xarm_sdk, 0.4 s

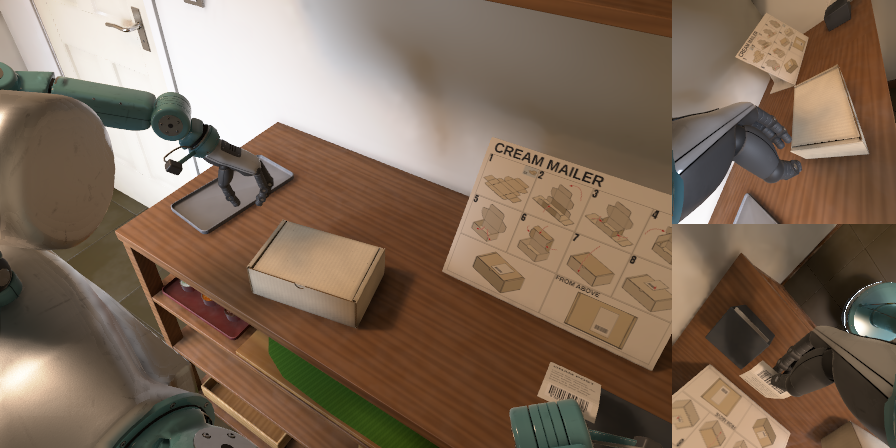R 463 -436 170, 94 8 -34, -34 -5 -94, 0, tips 16 39 124, 22 51 125, 4 51 125. L 515 234 179, 1 0 -100, -71 70 -1, 30, tips 15 -24 124, 21 -69 125, 4 -70 125. Base. Camera 6 -424 847, 56 47 -68, 62 -78 -3
right.set_servo_cartesian([463.1, -435.7, 169.8, -110.0, -1.2, -84.7])
right.set_gripper_position(0)
right.move_thumb(15.7, 39.3, 123.8)
right.move_index(21.6, 50.6, 125.1)
right.move_middle(3.7, 50.7, 125.2)
left.set_servo_cartesian([515.5, 234.4, 179.3, -179.6, 0.2, -134.8])
left.set_gripper_position(267)
left.move_thumb(15.1, -24.1, 124.0)
left.move_index(21.0, -68.7, 125.1)
left.move_middle(4.5, -69.7, 125.3)
base.move(0.0, 0.0, 0.0)

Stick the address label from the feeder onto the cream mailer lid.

right.set_servo_cartesian([487.5, -341.7, 173.7, -110.3, -1.0, -82.1])
right.move_thumb(16.5, 47.2, 121.4)
right.move_index(20.3, 45.3, 122.6)
right.move_middle(4.0, 47.6, 123.7)
left.set_servo_cartesian([515.7, 234.4, 179.2, -179.6, 0.2, -134.8])
left.move_thumb(15.2, -23.8, 124.0)
left.move_index(21.0, -69.0, 125.2)
left.move_middle(4.5, -69.9, 125.0)
base.move(0.0, 0.1, 0.0)
